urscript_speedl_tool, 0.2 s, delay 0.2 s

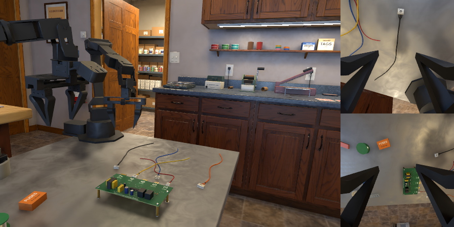R -254 128 530, -5 100 6, 35 -4 93, 66. L -160 213 816, 0 99 -10, -100 0 2, 66. Camera 339, 1 20 98, 100 -4 0

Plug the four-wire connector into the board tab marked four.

speedl(in_tool([0.000, 0.000, 0.000, 0.00, 0.00, 0.00]), a=5) # right
rq_move(0) # right
speedl(in_tool([-0.001, 0.001, -0.002, 0.00, 0.00, 0.00]), a=5) # left
rq_move(0) # left
